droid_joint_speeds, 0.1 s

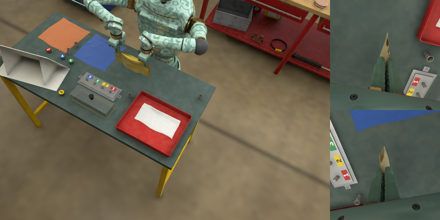R joints 126 33 -98 108 146 -109 19, 456 -119 1033, -1 0 -100, -100 1 1, 3. L joints 128 26 -101 103 147 -104 17, 459 84 1034, -2 0 -100, 100 0 -2, 3. Torso joints 246. Base. Camera 1402 585 2271, -49 -17 -85, -46 88 9

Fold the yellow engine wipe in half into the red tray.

[0.00, 0.00, 0.00, 0.00, 0.00, 0.00, 0.00, 0.99, 0.00, 0.00, 0.00, -0.02, 0.01, -0.01, -0.01, 0.99, 0.000, 0.000, 0.000, 0.00]
